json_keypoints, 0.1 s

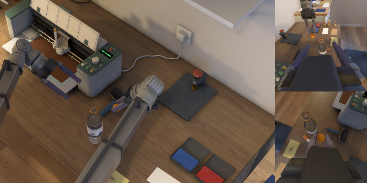R 740 150 200, -19 56 -81, 95 31 -1, 31. L 639 291 281, 23 -85 -47, -97 -26 0, 80. Camera -88 -584 1643, 50 39 -77, 65 -76 5
{"right": {"points": [762.3, 82.9, 297.0, 715.9, 142.1, 200.2, 764.1, 157.7, 199.9]}, "left": {"points": [610.8, 392.9, 337.0, 590.2, 277.5, 280.7, 686.8, 303.5, 280.9]}}

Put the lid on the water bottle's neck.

{"right": {"points": [761.9, 84.8, 319.7, 720.8, 144.0, 221.6, 759.5, 156.6, 221.4]}, "left": {"points": [611.1, 391.1, 359.2, 590.2, 276.7, 301.1, 686.8, 302.7, 301.3]}}
